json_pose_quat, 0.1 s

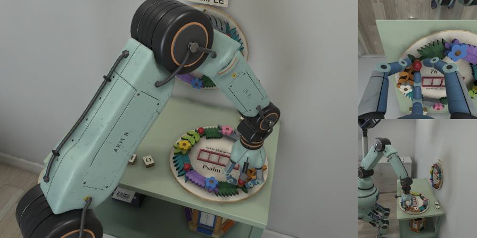R 354 -295 50, 0 -1 -100, 50 86 0, 30, tips 0 -23 146, 20 12 146, -20 11 147. Base. Camera -280 -272 812, 72 19 -67, 29 -96 4
{"arm": {"position": [0.354, -0.295, 0.050], "rotation": [0.002, 0.260, 0.966, -0.003], "gripper": 0.030, "thumb": [0.000, -0.023, 0.146], "index": [0.020, 0.012, 0.146], "middle": [-0.020, 0.011, 0.147]}, "base": [0.000, 0.000, 0.000]}

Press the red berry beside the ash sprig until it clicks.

{"arm": {"position": [0.354, -0.295, 0.048], "middle": [-0.020, 0.012, 0.146]}}
